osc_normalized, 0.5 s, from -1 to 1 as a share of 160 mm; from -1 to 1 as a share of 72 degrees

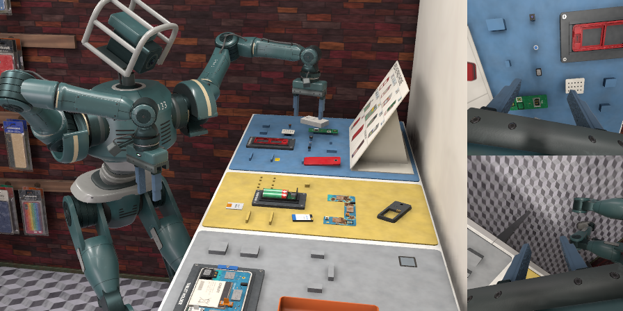R 412 -133 91, 0 0 -100, -98 -20 0, 50. L 130 627 94, 1 -1 -100, -88 -47 0, 80. Base. Camera 1673 -726 716, -78 52 -36, 56 83 0

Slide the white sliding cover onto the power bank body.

[0.000, 0.000, 0.000, 0.000, 0.000, 0.000, 0.09, -0.508, 0.454, -0.013, -0.001, 0.003, 0.689, -0.45, 0.000, 0.000, 0.000]
